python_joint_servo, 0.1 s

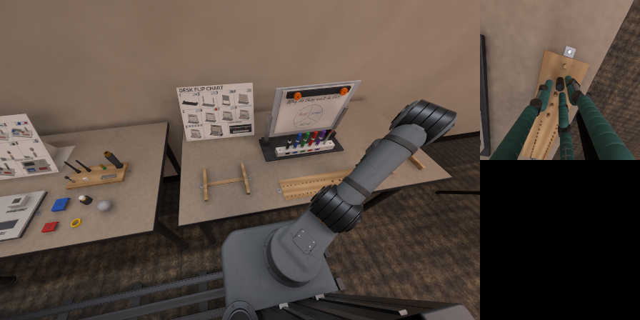R joints 60 1 43 88 -14 57 133, 346 -501 46, 1 1 -100, -50 -86 -1, 33. Torso joints 688. Base. Camera 14 155 734, 60 -11 -79, -17 -98 0
arm.servo_j([1.048, 0.014, 0.758, 1.534, -0.250, 1.001, 2.327])
arm.gripper.move(0.033)
torso.move(0.688)
base.move(0.000, 0.000, 0.000)

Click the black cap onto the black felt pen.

arm.servo_j([1.043, 0.022, 0.781, 1.551, -0.233, 0.947, 2.340])
